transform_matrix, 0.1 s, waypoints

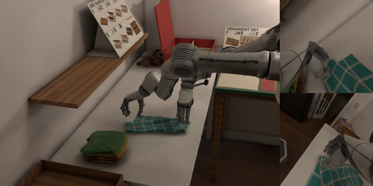R 507 -14 70, 0 4 -100, 5 100 4, 32, tips 15 27 134, 25 75 135, 6 76 136, -11 76 131. L 775 -5 73, 4 1 -100, -100 2 -4, 40, tips 14 -23 134, 25 -79 136, 7 -78 135, -11 -79 132. Base. Camera 298 1317 888, 28 -85 -45, -95 -30 -4
right matrix: -0.999 0.047 0.002 0.507 0.047 0.998 0.041 -0.014 0.000 0.041 -0.999 0.070; gripper: 0.032; thumb: 0.015 0.027 0.134; index: 0.025 0.075 0.135; middle: 0.006 0.076 0.136; ring: -0.011 0.076 0.131
left matrix: -0.022 -0.999 0.037 0.775 -1.000 0.022 0.005 -0.005 -0.006 -0.037 -0.999 0.073; gripper: 0.040; thumb: 0.014 -0.023 0.134; index: 0.025 -0.079 0.136; middle: 0.007 -0.078 0.135; ring: -0.011 -0.079 0.132
base: 0.000 0.000 0.000

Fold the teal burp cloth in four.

right matrix: -0.987 0.163 0.007 0.510 0.163 0.986 0.035 -0.031 -0.002 0.036 -0.999 0.071; thumb: 0.015 0.026 0.134; middle: 0.006 0.075 0.135
left matrix: -0.255 -0.966 0.032 0.777 -0.967 0.255 -0.008 -0.031 0.000 -0.033 -0.999 0.074; thumb: 0.014 -0.022 0.134; index: 0.025 -0.078 0.135; ring: -0.011 -0.079 0.131
